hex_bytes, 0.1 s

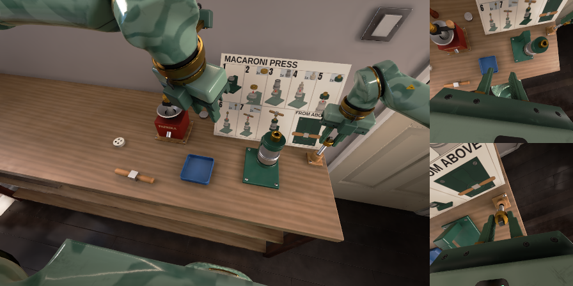R 362 428 348, 2 100 0, 93 -2 -36, 27. L -17 240 274, 21 94 29, 81 0 -58, 35. Base. Camera 1382, 0 78 62, 100 0 0

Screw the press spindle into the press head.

7BC7AE7068048096C6E3C800800800800800800AFA800800800
